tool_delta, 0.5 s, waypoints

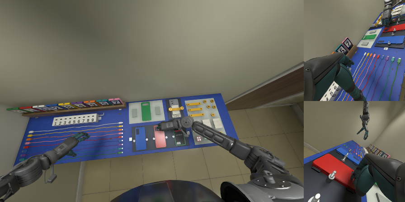R 67 797 78, -32 95 -4, -94 -32 -9, 0, tips 21 44 80, 17 47 124, 6 43 74, -10 40 67. L -423 663 -27, 0 100 0, -44 0 -90, 96, tips 15 12 123, 21 -106 124, 4 -106 125, -13 -107 122. Base. Head -9 69. Camera 818, 0 93 36, 100 0 0

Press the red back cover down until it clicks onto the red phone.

R502501503500500500500t500500500i500500500m500500500r500500500 L500500500 B500500500 E499500
